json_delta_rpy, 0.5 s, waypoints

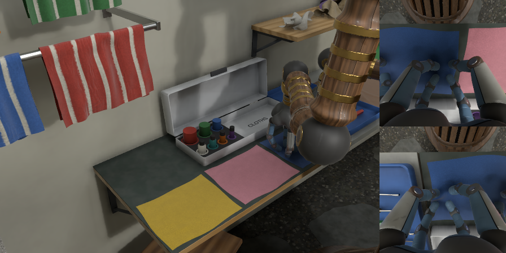R 390 -136 799, 1 -1 -100, 71 70 0, 27, tips 0 -23 179, 34 0 179, 0 24 179, -28 0 179. L 393 41 799, 0 0 -100, -70 71 0, 40, tips 0 33 179, 24 0 179, 1 -26 180, -26 0 179. Base. Camera -261 929 1541, 70 -50 -52, -60 -80 -5

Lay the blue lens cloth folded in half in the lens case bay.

{"right": {"position": {"x": -2.0, "y": 1.1, "z": -3.3}, "rotation": {"roll": 0.1, "pitch": 0.2, "yaw": 0.0}, "grip": 0.04, "thumb": {"thumb_x": 0.0, "thumb_y": 11.0, "thumb_z": -0.4}, "index": {"index_x": 0.6, "index_y": 0.1, "index_z": -0.2}, "middle": {"middle_x": 0.0, "middle_y": -10.9, "middle_z": -0.6}, "ring": {"ring_x": -0.5, "ring_y": -0.1, "ring_z": 0.0}}, "left": {"position": {"x": -2.0, "y": 0.9, "z": -2.5}, "rotation": {"roll": 0.2, "pitch": 0.2, "yaw": 0.0}, "thumb": {"thumb_x": 0.0, "thumb_y": 0.1, "thumb_z": 0.3}, "index": {"index_x": -10.5, "index_y": 0.0, "index_z": -0.7}, "middle": {"middle_x": -1.0, "middle_y": -0.4, "middle_z": -1.0}, "ring": {"ring_x": 1.5, "ring_y": -0.5, "ring_z": -0.1}}, "base": {"forward": -0.2, "left": 0.0, "turn_left": 0.0}}
